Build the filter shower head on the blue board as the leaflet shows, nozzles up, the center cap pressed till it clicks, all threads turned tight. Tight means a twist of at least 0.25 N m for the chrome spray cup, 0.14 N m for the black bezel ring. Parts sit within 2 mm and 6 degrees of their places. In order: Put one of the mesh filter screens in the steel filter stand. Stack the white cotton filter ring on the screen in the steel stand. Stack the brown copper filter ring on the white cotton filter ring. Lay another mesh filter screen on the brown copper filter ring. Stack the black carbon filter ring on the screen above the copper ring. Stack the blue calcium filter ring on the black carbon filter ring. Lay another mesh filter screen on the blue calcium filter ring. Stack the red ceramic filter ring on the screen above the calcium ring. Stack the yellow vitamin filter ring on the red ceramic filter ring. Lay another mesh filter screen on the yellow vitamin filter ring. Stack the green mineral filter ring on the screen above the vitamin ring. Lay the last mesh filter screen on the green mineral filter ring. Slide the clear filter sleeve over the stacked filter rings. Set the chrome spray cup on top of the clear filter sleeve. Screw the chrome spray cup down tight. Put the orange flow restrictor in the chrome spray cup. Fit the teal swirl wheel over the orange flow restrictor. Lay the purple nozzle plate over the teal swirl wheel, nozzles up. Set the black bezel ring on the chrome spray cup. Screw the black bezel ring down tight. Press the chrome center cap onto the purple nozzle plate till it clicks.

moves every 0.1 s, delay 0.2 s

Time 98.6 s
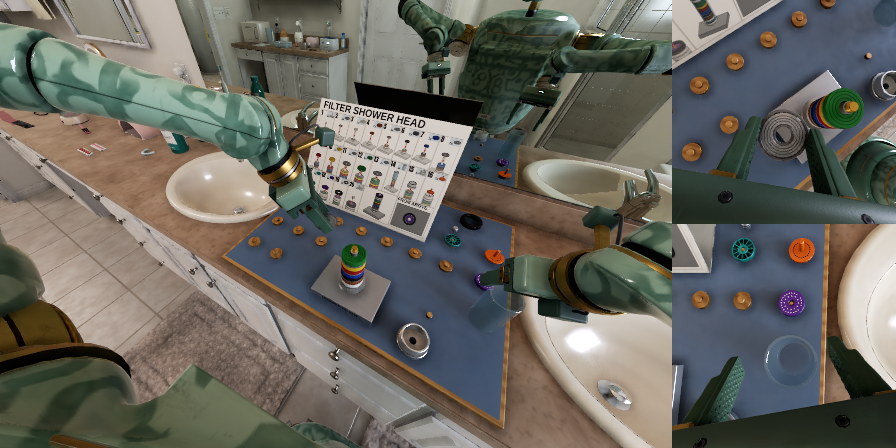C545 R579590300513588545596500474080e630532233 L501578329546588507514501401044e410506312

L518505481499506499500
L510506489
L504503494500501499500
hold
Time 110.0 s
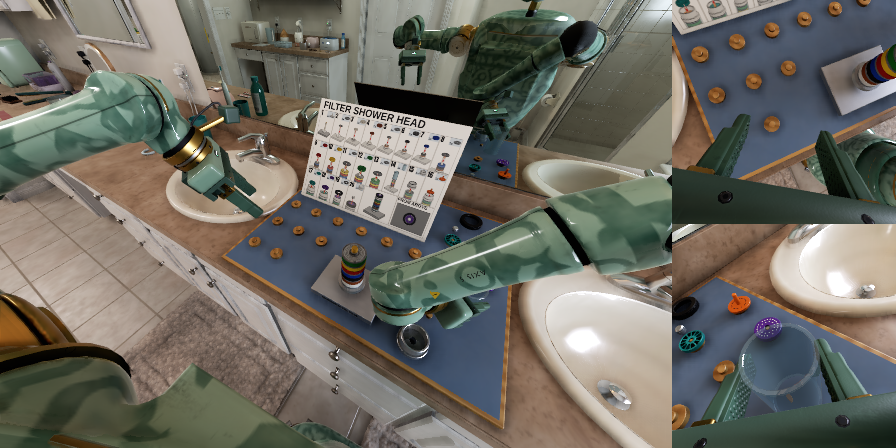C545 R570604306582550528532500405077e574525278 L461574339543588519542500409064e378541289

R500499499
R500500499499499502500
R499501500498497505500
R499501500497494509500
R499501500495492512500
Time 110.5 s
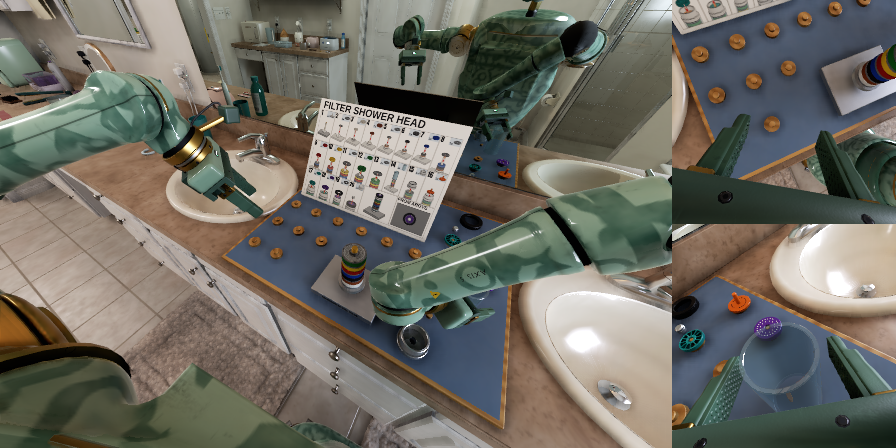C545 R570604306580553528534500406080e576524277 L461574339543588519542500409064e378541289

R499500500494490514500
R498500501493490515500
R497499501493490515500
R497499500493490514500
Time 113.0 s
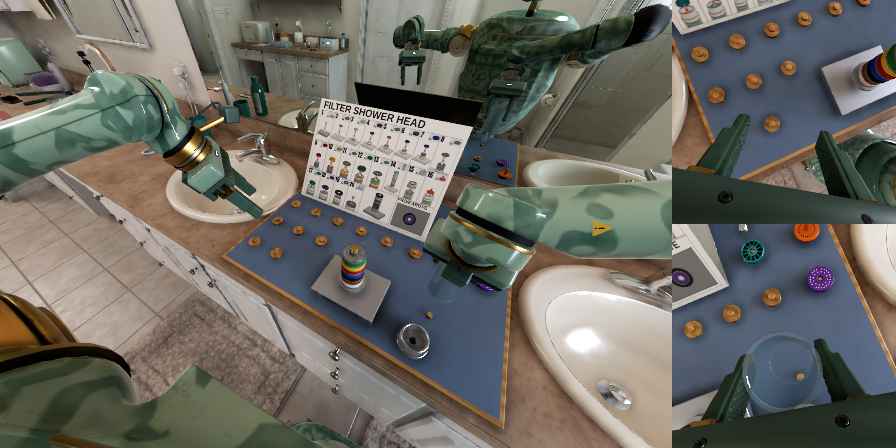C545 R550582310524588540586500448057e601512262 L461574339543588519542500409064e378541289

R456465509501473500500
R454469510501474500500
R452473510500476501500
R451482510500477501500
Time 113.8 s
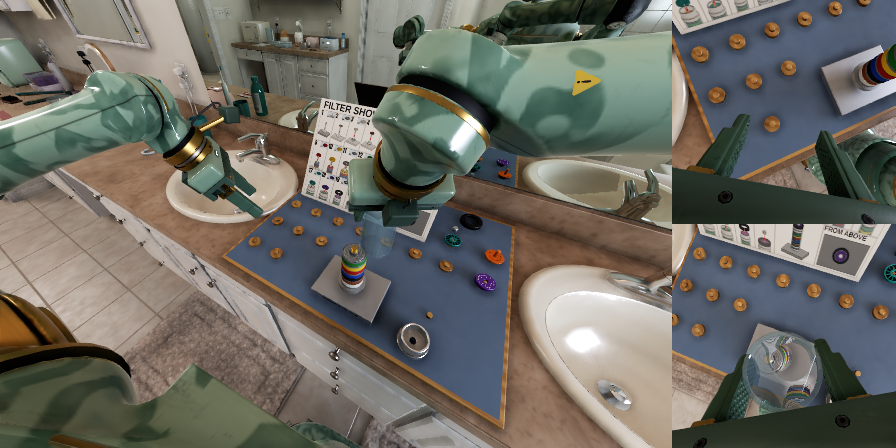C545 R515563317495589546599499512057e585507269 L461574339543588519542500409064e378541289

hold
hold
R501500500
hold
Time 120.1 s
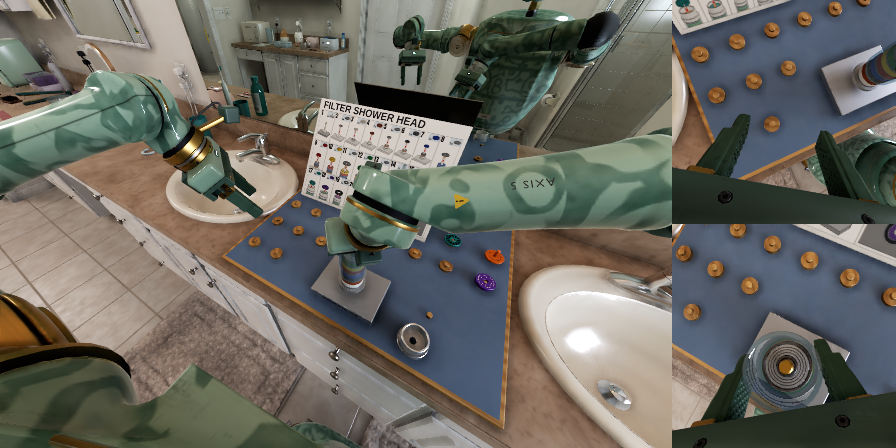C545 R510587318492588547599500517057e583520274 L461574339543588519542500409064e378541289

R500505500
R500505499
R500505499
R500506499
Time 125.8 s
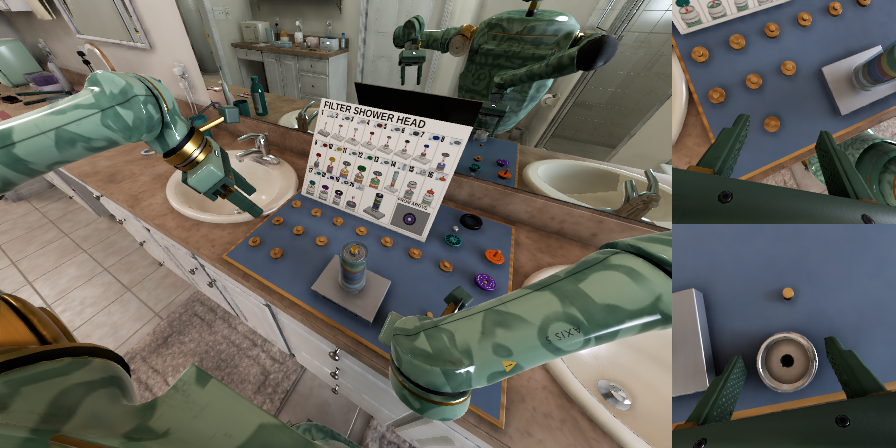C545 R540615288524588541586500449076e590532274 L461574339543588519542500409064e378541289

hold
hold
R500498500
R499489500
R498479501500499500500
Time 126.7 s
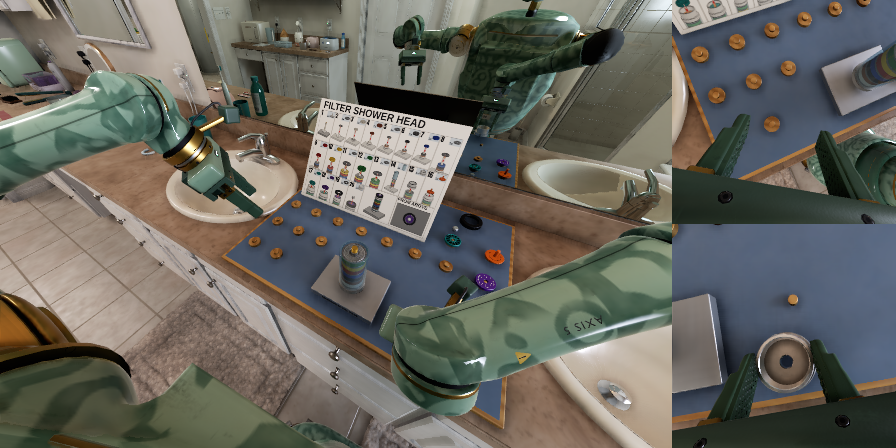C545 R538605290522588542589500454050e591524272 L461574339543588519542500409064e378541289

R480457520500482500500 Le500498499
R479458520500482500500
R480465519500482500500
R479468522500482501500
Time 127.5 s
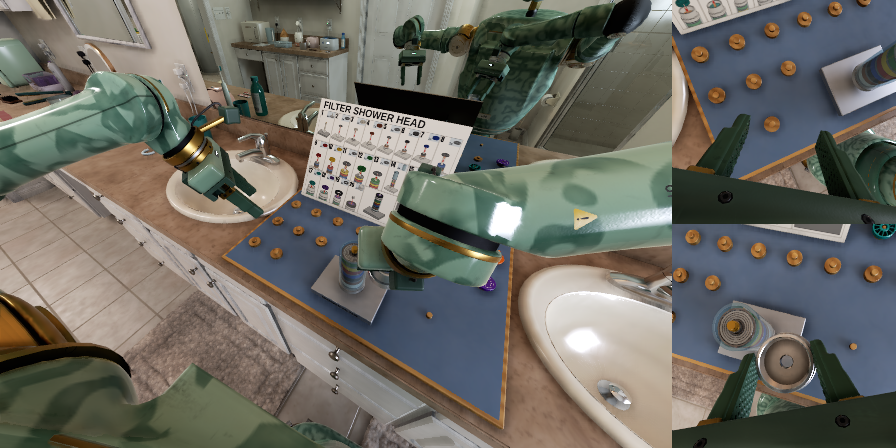C545 R520576307500589546600500501050e589511269 L461574339543588519542500409064e378541289

R483504516500491501500
R490506510
R495505505
hold
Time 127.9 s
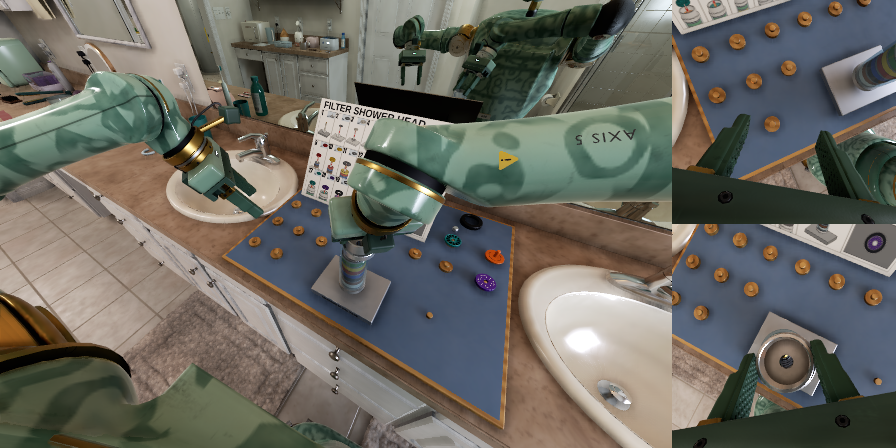C545 R511575316492589546599500517050e584514272 L461574339543588519542500409064e378541289

hold
hold
R500500499
hold
R500500499
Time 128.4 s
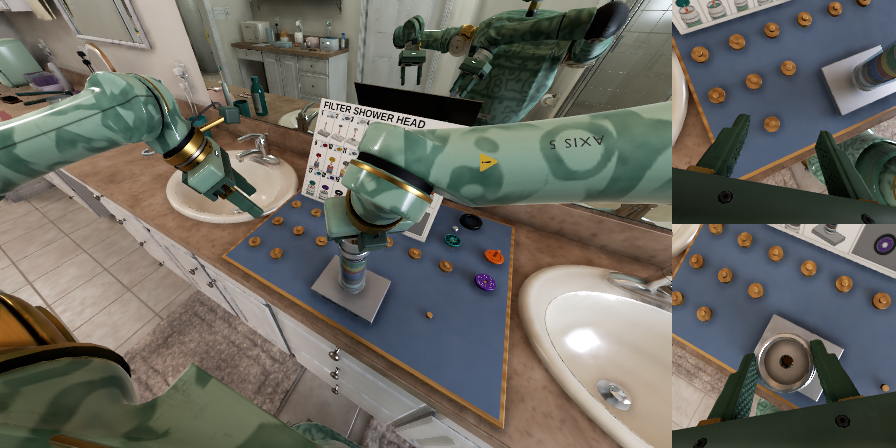C545 R510577317492588546599500517050e584514272 L461574339543588519542500409064e378541289

R500500499
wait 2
R500502500
R501504500
R501505500
R500505499
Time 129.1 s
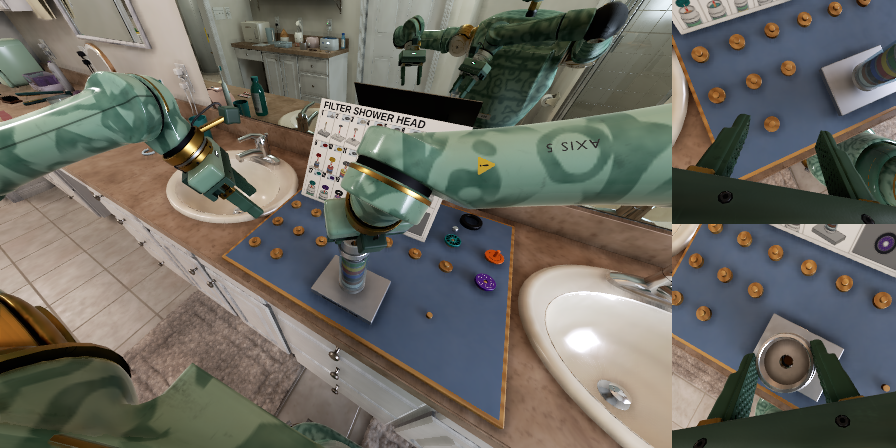C545 R510577317492588546599500517050e584515273 L461574339543588519542500409064e378541289

R499503499
R499502499500500500500
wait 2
R500502499500508500500
R500502499500516500500
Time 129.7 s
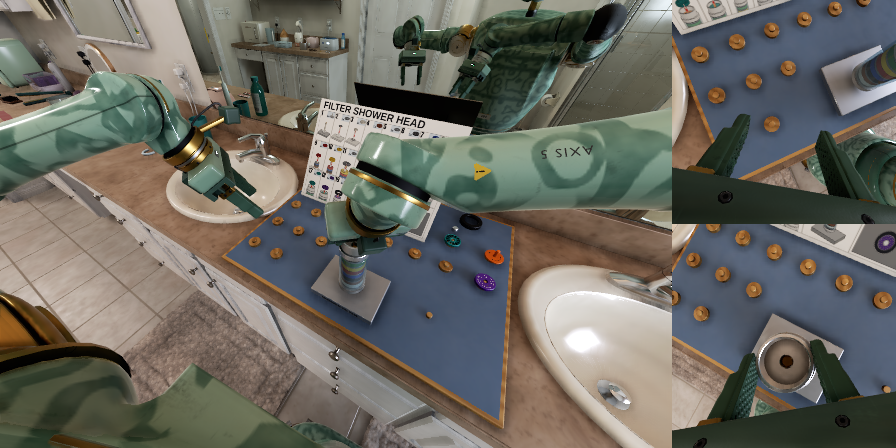C545 R511578317492588546599500517050e583515273 L461574339543588519542500409064e378541289

R500502499500519500500
R500502499500519500500
R500502498500519500500
R500502498500518500500
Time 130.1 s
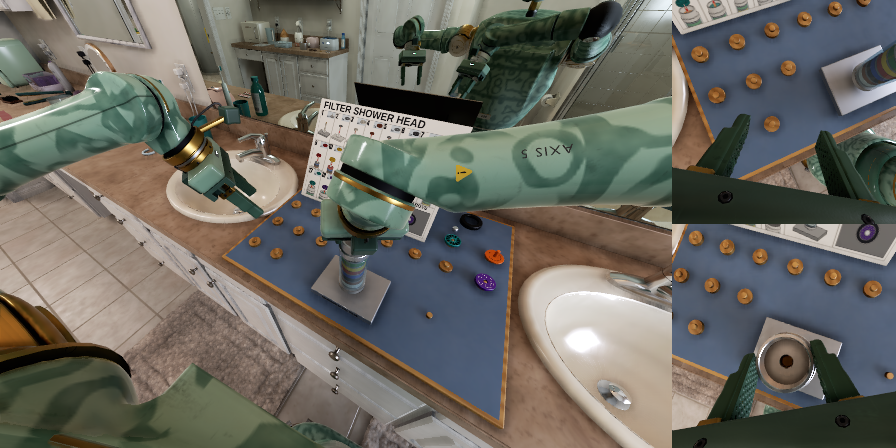C545 R511578317503588547600500493050e578513274 L461574339543588519542500409064e378541289

R500502498500512500500
hold
hold
R500499499
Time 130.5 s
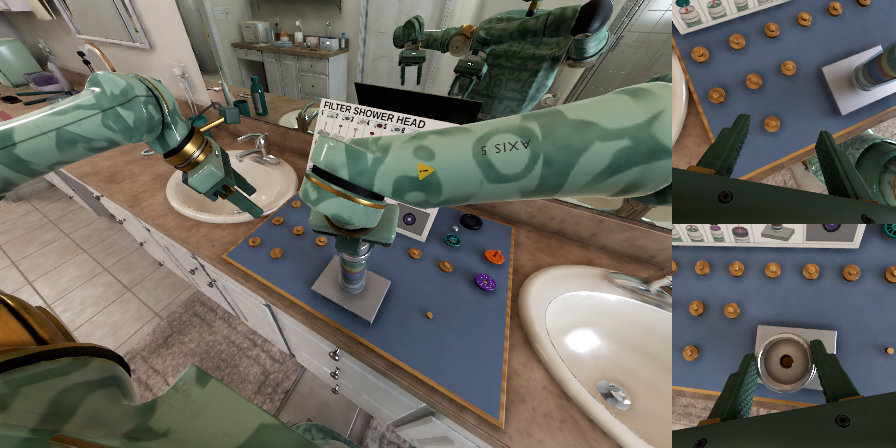C545 R511578317512588546597500476050e573512275 L461574339543588519542500409064e378541289

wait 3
R500499499500500500528
hold
hold
R500500500
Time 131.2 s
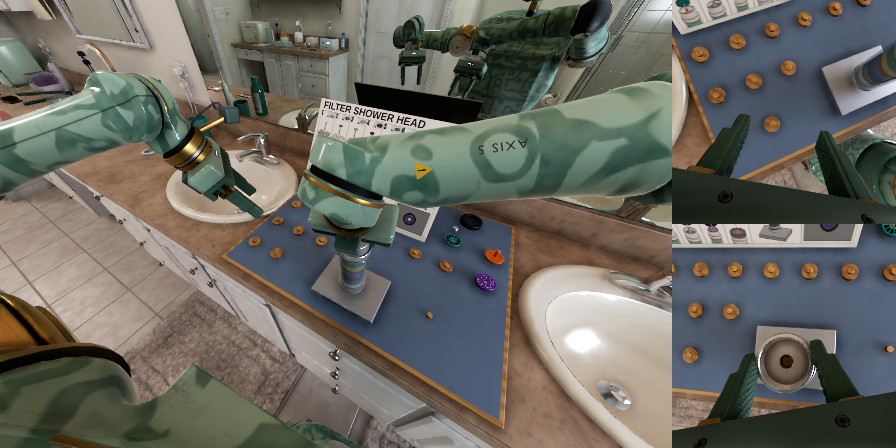C545 R511578317512588546597500476078e573512275 L461574339543588519542500409064e378541289

R500500500500499500500
R499502499495483500500
R498504498488463500500
R498503498484451499500
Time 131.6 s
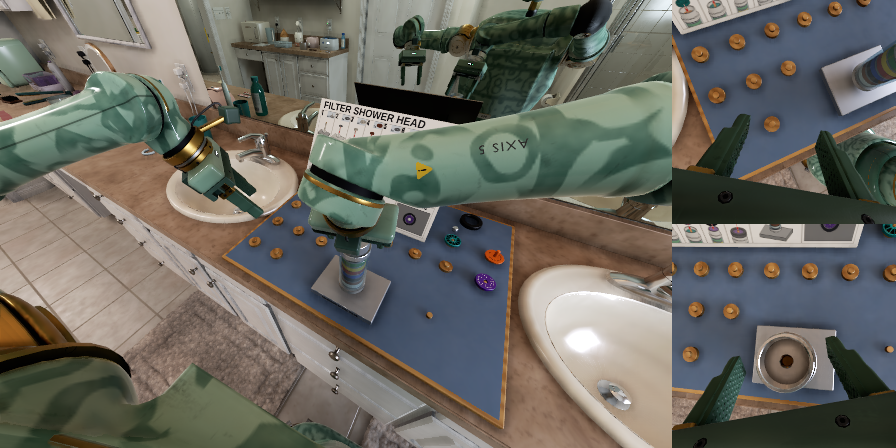C545 R511579317508589544599499485078e576513275 L461574339543588519542500409064e378541289

R499502498483448497500
R499501497484447494500
R499500497486447491500
R500500497488446488500
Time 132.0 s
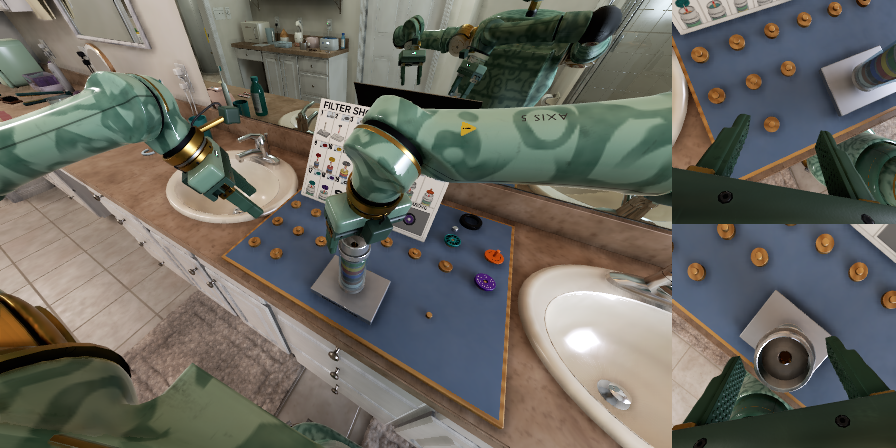C545 R510580316489598519584499554078e581517274 L461574339543588519542500409064e378541289

R500500498491447486500
R500500499496446489500
R500499499499447495500
R501499499500447499500
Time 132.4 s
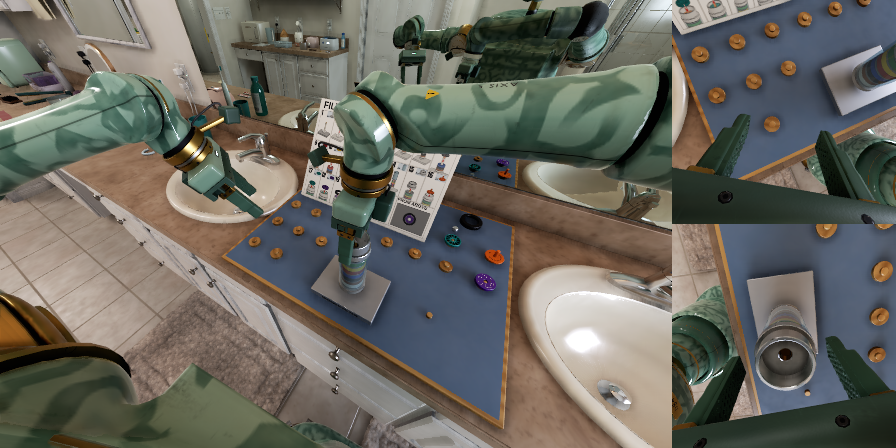C545 R511580316499600500523500597078e571514276 L461574339543588519542500409064e378541289

R501499500500447500500
R500500500500447500500
R500500499500447500500
R500500499501447500500
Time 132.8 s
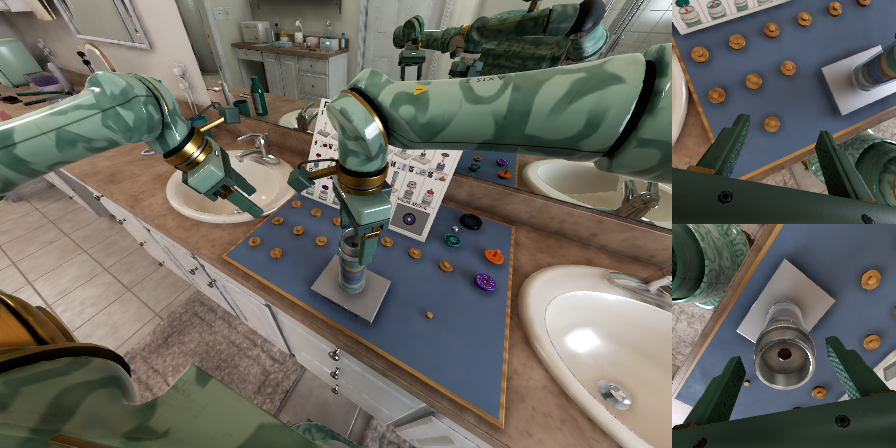C545 R511580316500600500449500586078e570513275 L461574339543588519542500409064e378541289

R501500499501448500500
R500500500500447499500
R500499500500448499500
R500499500500465500500
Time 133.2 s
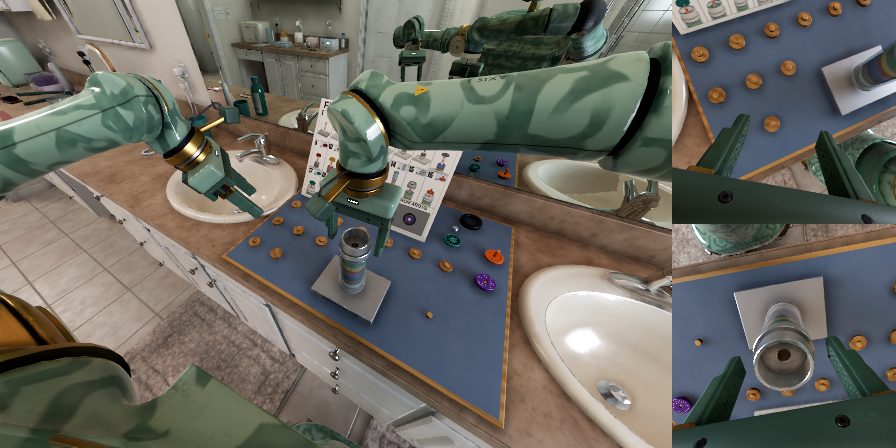C545 R511580316500600500404500526078e570512275 L461574339543588519542500409064e378541289

R500499499500485500500
hold
hold
R501500500500500500461
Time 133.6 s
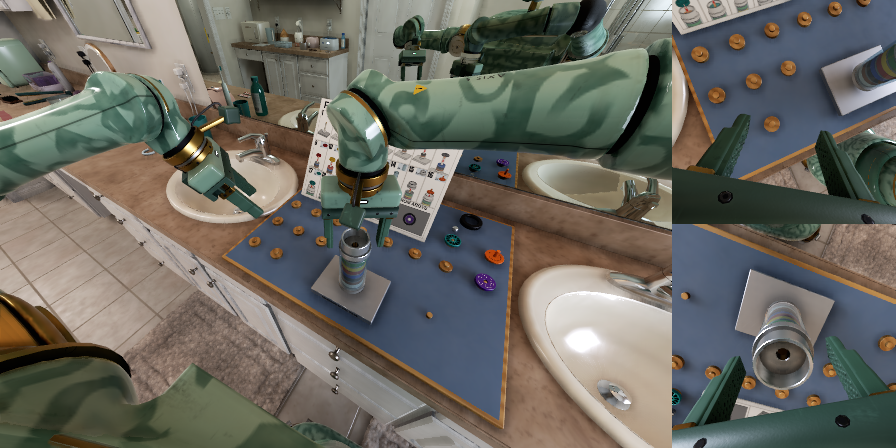C545 R511580316500600500400500495078e569512275 L461574339543588519542500409064e378541289

R502500500500504500500
R502500500500525500500
R501499500500547500500
R501500500500559500500
R501500500500562500500
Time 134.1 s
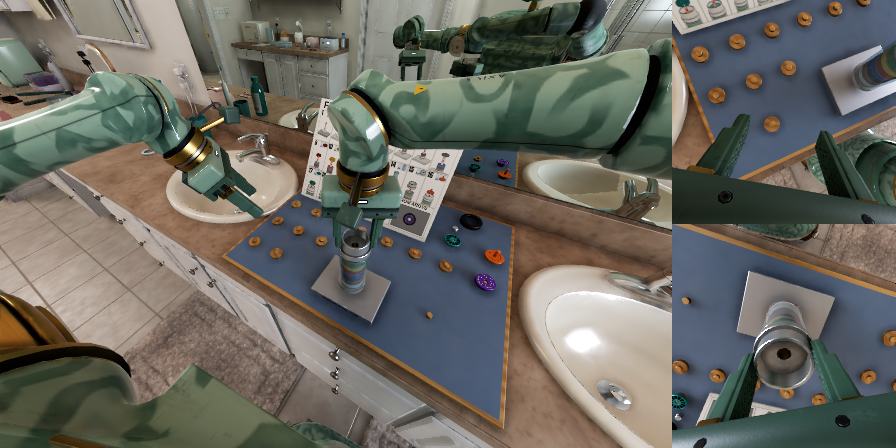C545 R511580316500600500402500518051e570512275 L461574339543588519542500409064e378541289

R501500500500561500500
R501500500500562501500e503504501
R501500500500561501500
R501500500500561500500
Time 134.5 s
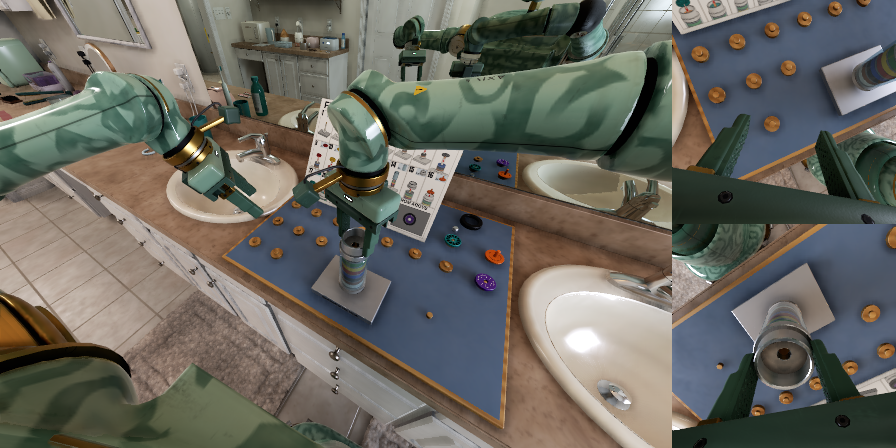C545 R511580316500600500451500587051e570513275 L461574339543588519542500409064e378541289

R501500499500561500500
R501500499500561500500
R501500499500562500500e503506502
R501500499500562500500
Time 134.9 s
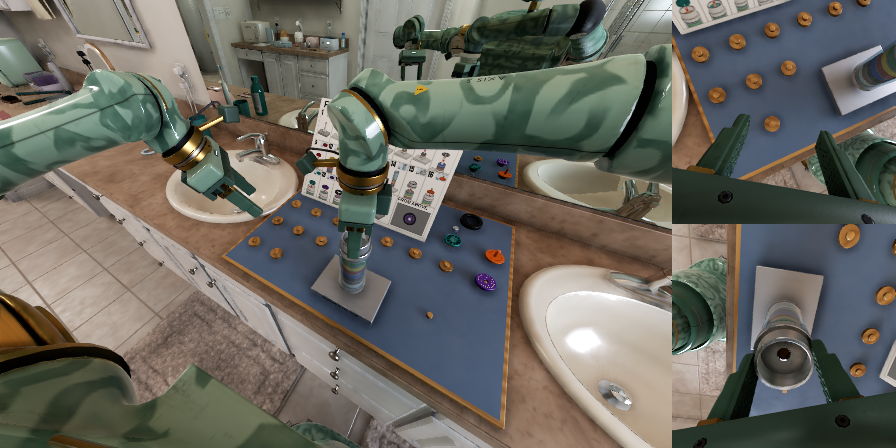C545 R511580316500600500536500593051e570513276 L461574339543588519542500409064e378541289

R501500499500561500500
R501500499500560500500
R501500499500561500500
R501500499500561500500
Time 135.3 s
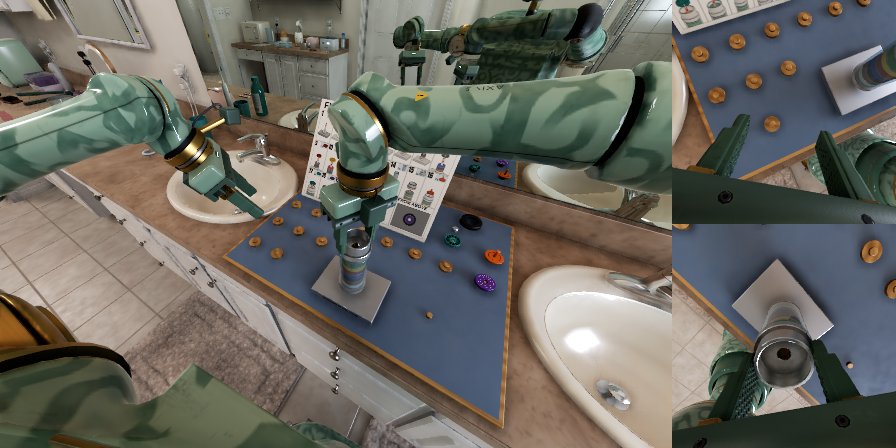C545 R511581316500600500595500530051e571516276 L461575339543588519542500409064e378541289

R501500499500561500500
R501500499500561501500
R500500499500561501500
R500500499500562500500
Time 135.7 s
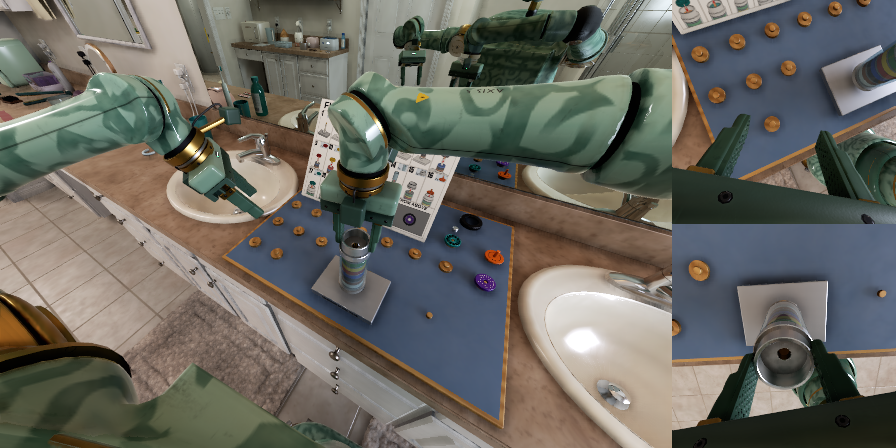C545 R511581316500600500584500446051e572517277 L461575339543588519542500409064e378541289

R500500499500561500500
R500500499500561500500
R500500499500561500500
R500500499500557500500
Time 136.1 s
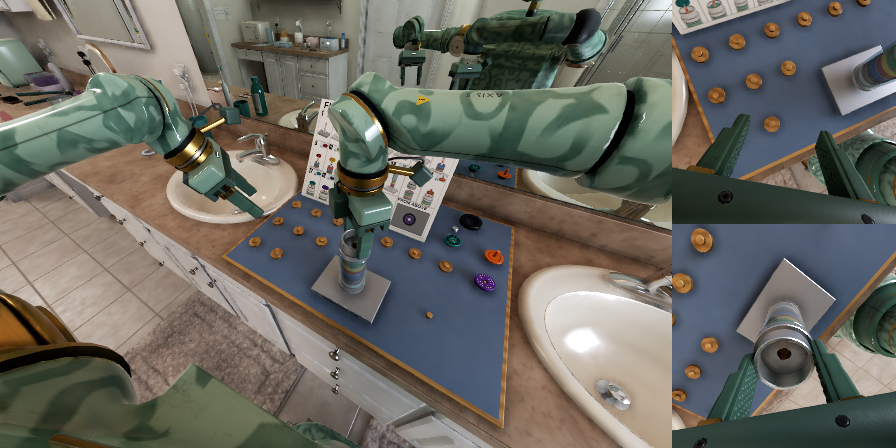C545 R511581316500600500511500401051e572519277 L461575339543588519542500409064e378541289

R500500499501537500500
R500500500501515500500
hold
hold
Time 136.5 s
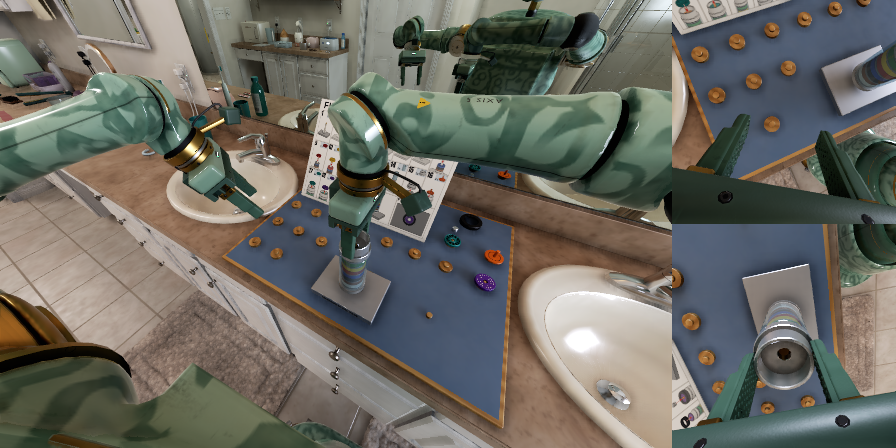C545 R511581316500600500449500414051e572521277 L461575339543588519542500409064e378541289

hold
hold
R500500500501476500515
R500500500501453500500
R500499499500443500500
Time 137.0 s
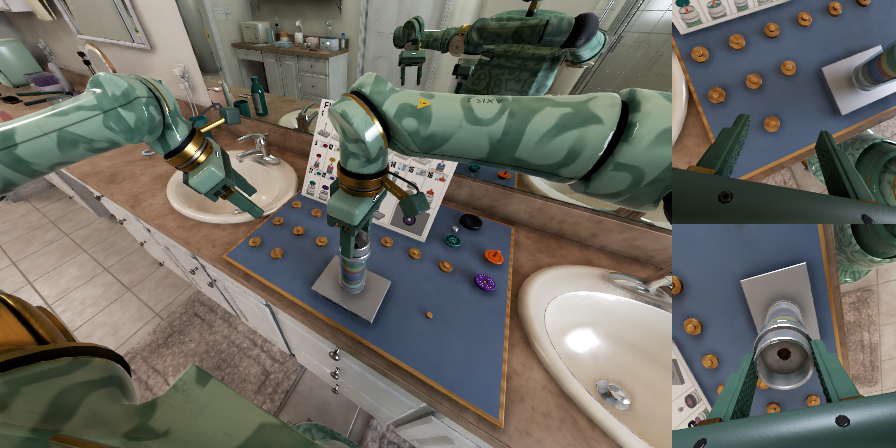C545 R511581316500600500459500409066e572520277 L461575339543588519542500409064e378541289

R500499499500442500500
R500499499500442500500
R500500500501442500500
R500499500501443500500
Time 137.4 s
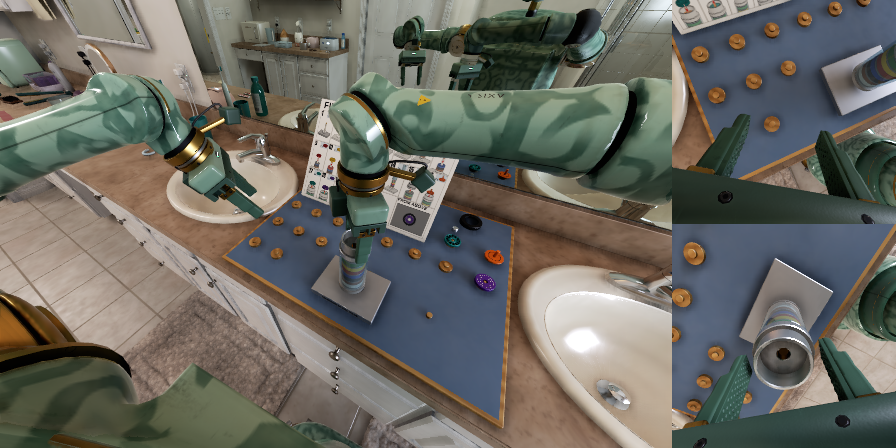C545 R511581316500600500540500408066e572518277 L461575339543588519542500409064e378541289

R500499500500443500500
R500499499500442500500
R500500499501442500500
R500500499501443500500
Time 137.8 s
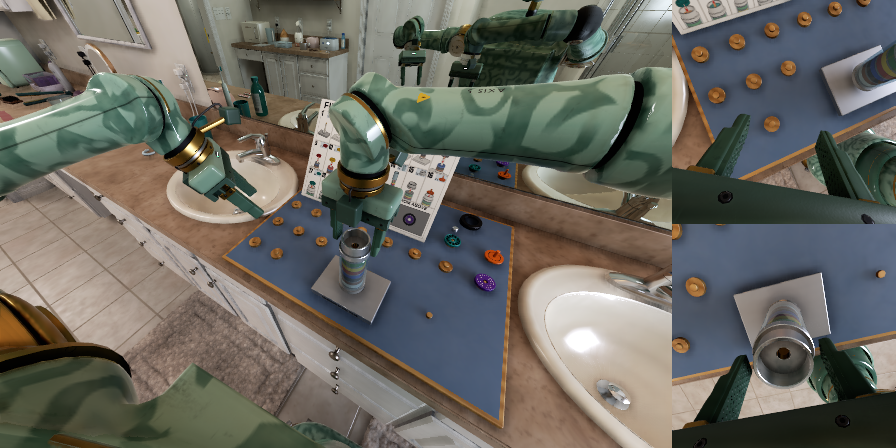C545 R511581316500600500598500478066e571516276 L461575339543588519542500409064e378541289

R500499500500443499500
R500499500500443499500
R500499500500442500500
R501500499500441500500
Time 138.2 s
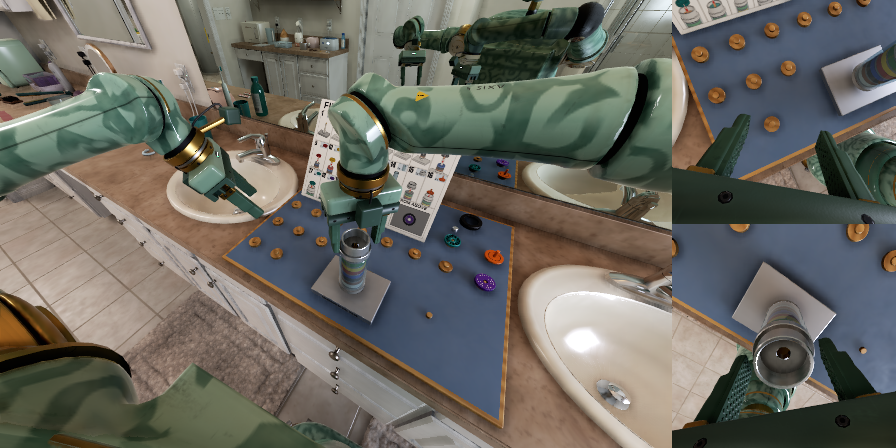C545 R511581316500600500588500548066e571514276 L461575339543588519542500409064e378541289

R501500500500443500500
R500499500500443500500
R499499500500443500500
R500499499500441500500
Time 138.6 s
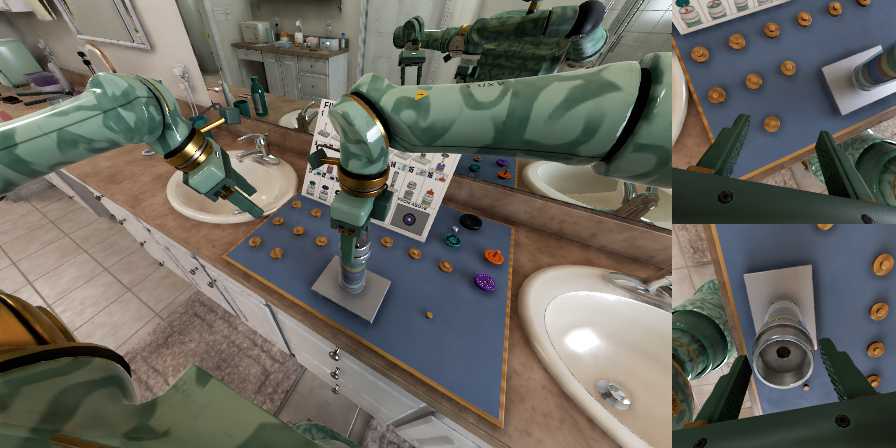C545 R511581316500600500523500597066e570514276 L461575339543588519542500409064e378541289

R500500499500442500500
R500500499500442500500
R500500500500443500500
R500499500500443500500
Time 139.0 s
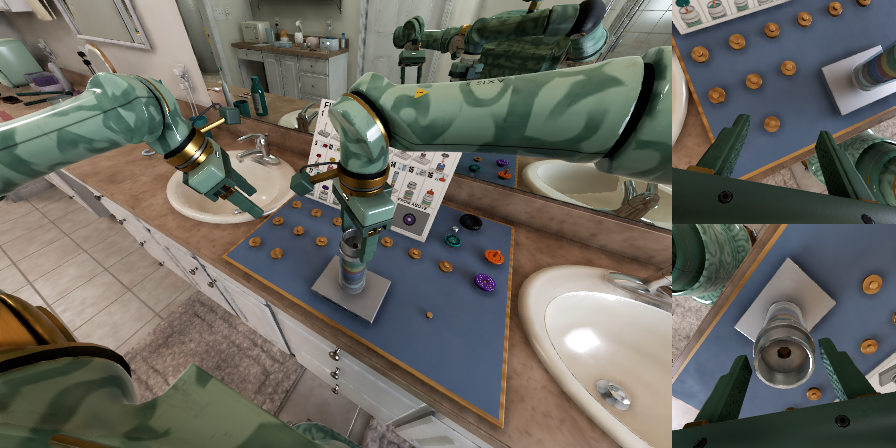C545 R511581316500600500442500582066e570513276 L461575339543588519542500409064e378541289

R500499499501442500500
R500499499501442500500
R500500500500446500500
R500500500500465499500
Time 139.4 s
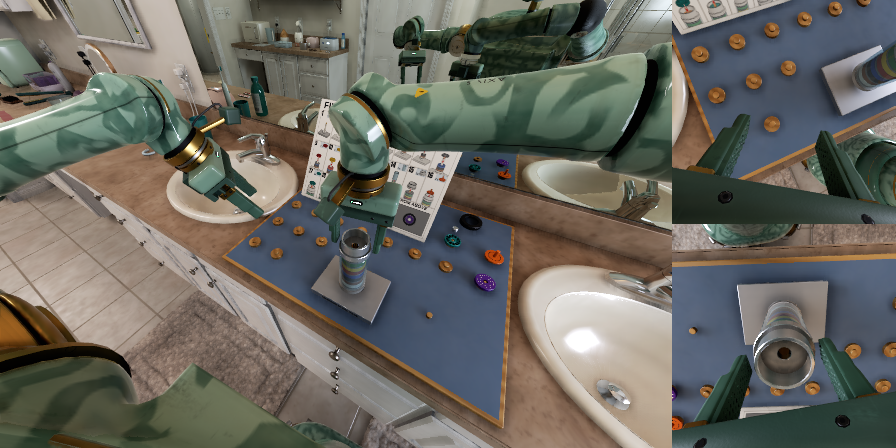C545 R511581316500600500401500512066e570512275 L461575339543588519542500409064e378541289

hold
R500499499500498500500
hold
hold
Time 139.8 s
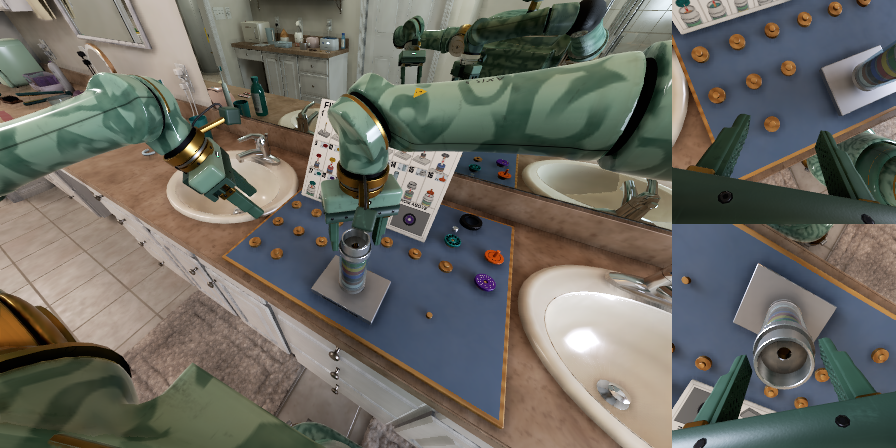C545 R511581316500600500402500481066e570512275 L461575339543588519542500409064e378541289

hold
hold
R500500500500523500473
R500500500500547500500
R500500499500558500500
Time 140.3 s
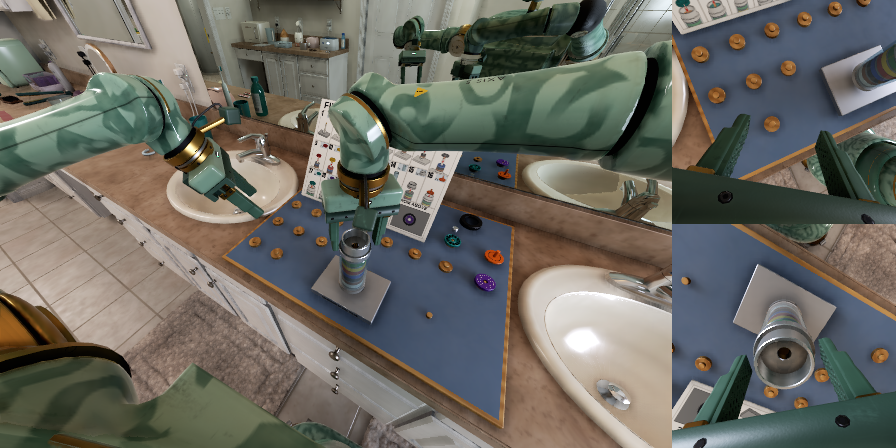C545 R511581316500600500400500492064e570512275 L461575339543588519542500409064e378541289

R501499499500557500500e502504501
R500499499500558500500
R500499499500558501500
R500499499500558501500
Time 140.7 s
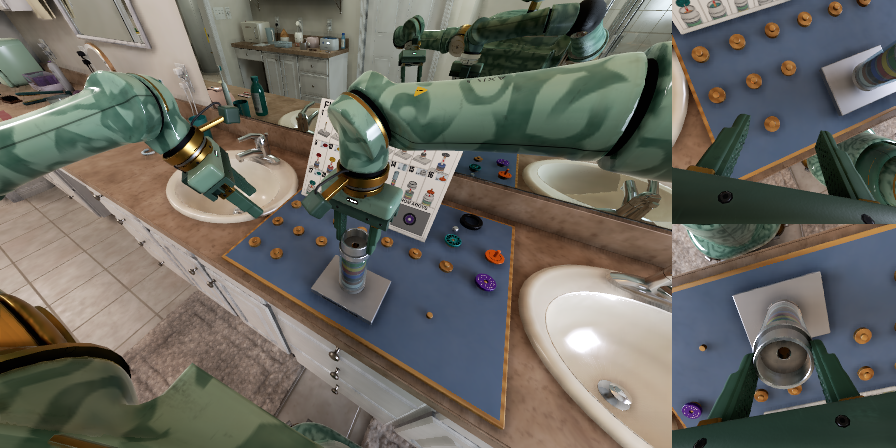C545 R511580316500600500428500569050e570512275 L460574339543588519542500409064e378541289

R500500499500558501500
R500500499500558501500
R500500499500557501500
R500500499500558501500
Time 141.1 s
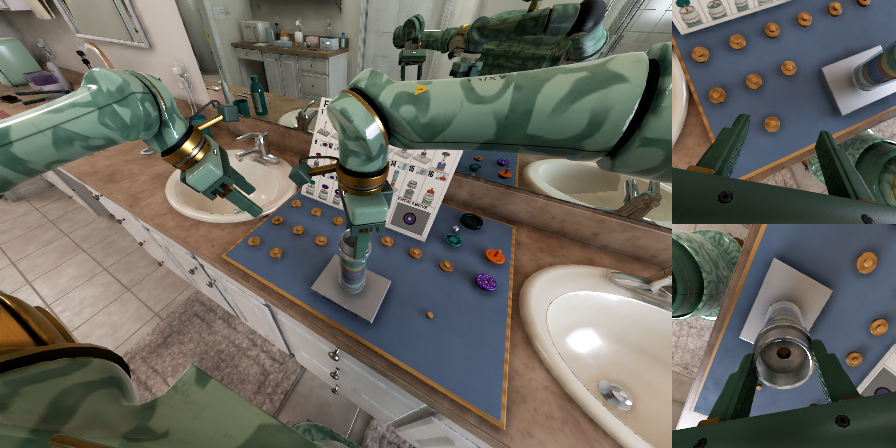C545 R511580316501600500503500600050e570513275 L461574339543588519542500409064e378541289

R500500499500558501500
R500500500500558501500
R500500500501558501500e504506502
R500500500501558501500
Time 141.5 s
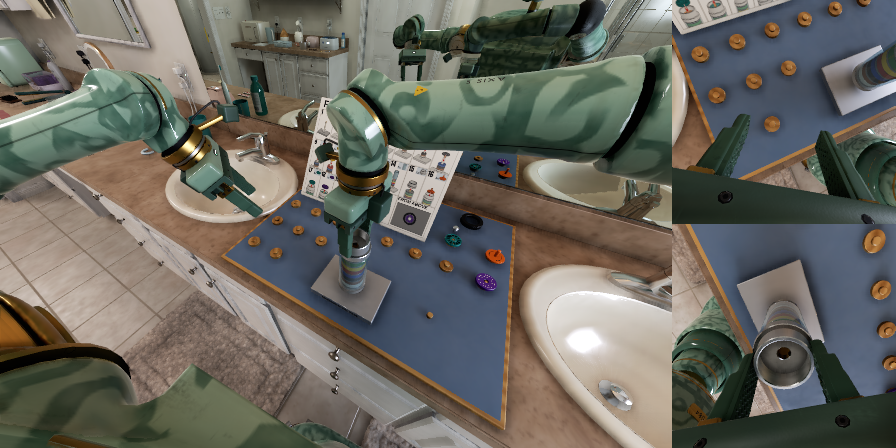C545 R511580316501600500576500565050e570513276 L461574339543588519542500409064e378541289

R500500500501558501500
R501500500501557501500
R501500500501558501500
R501500500501558500500
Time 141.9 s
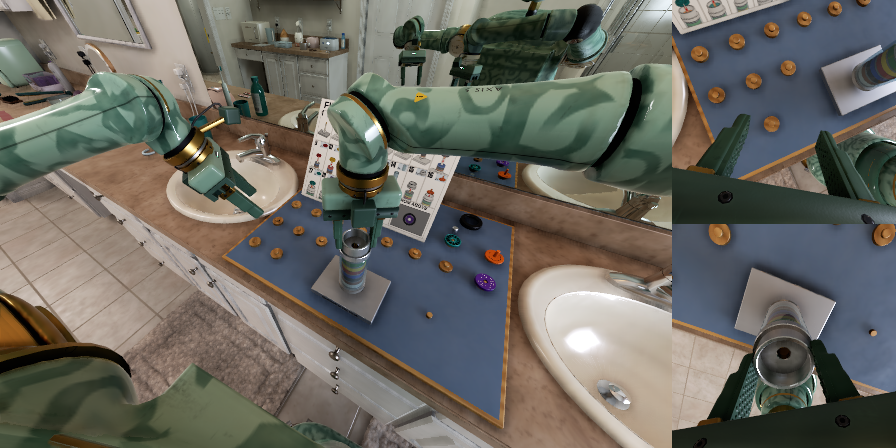C545 R511581316500600499599500488050e571516277 L461575339543588519542500409064e378541289

R501500500501558500500
R501500500501558500500
R501500500501559500500
R501500499501558500500
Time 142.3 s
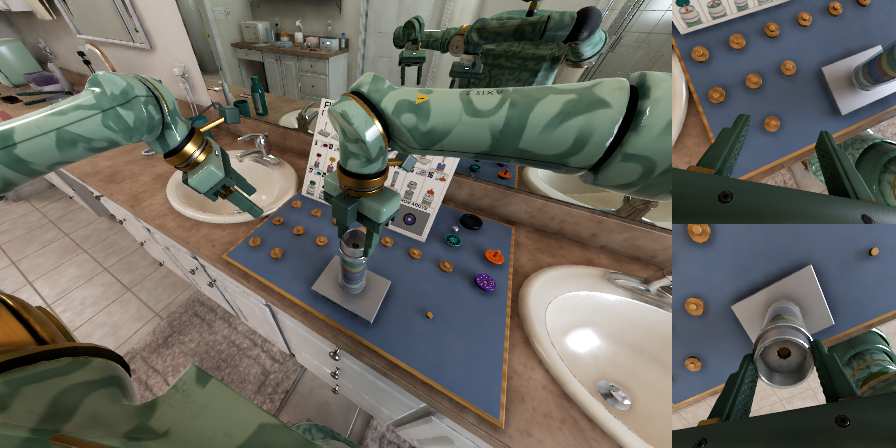C545 R511581316500600499547499412050e572518277 L461575339543588519542500409064e378541289

R501500499501557500500
R501500499501558500500
R501500499500554500500
R501500499500535500500
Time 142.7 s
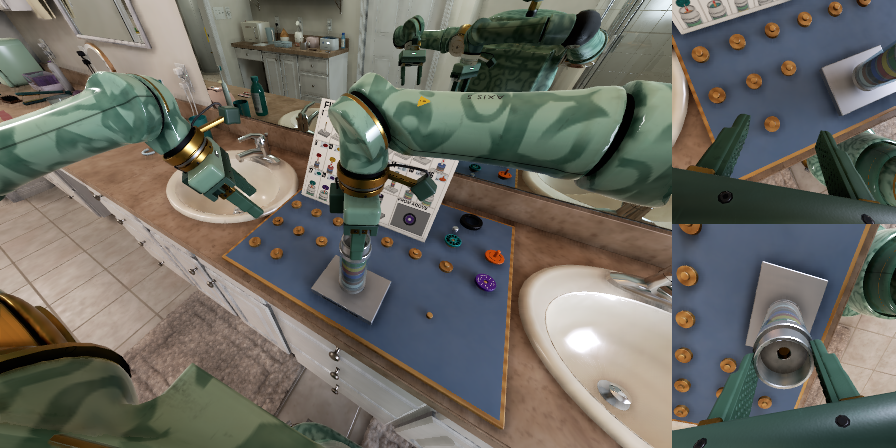C545 R511581316500600500477500403050e572520277 L461575339543588519542500409064e378541289

R501500499501514500500
hold
hold
R500499499500500500500
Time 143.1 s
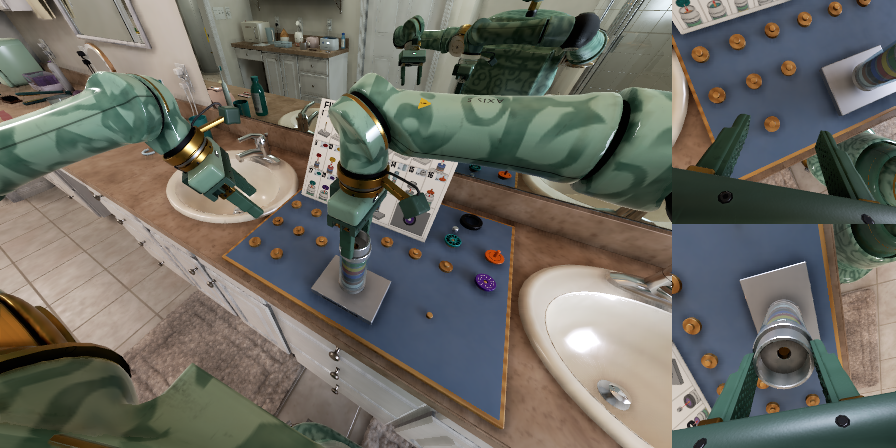C545 R511581316500600500447500415050e573521277 L461575339543588519542500409064e378541289

hold
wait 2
R501499499501476500516
R501499499501452500500
R501500500500442500500
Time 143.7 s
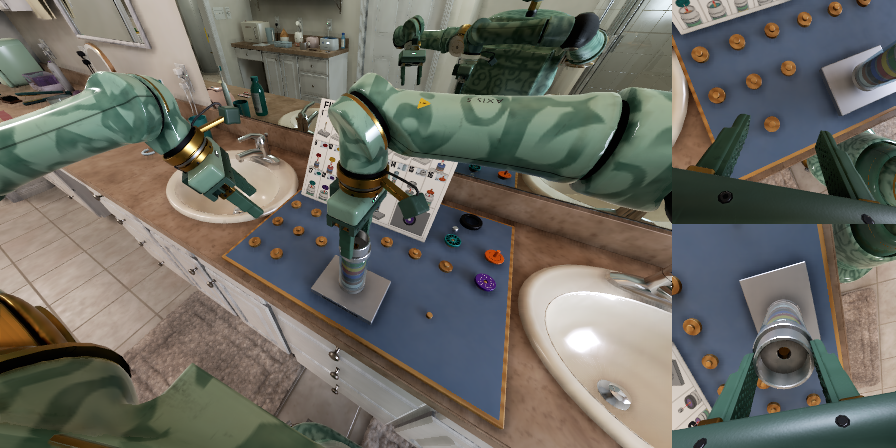C545 R511581316500600500458500409066e573520277 L461575339543588519542500409064e378541289

R500500500500442499500
R500500500501443499500
R499499499500442500500
R500499499500442500500
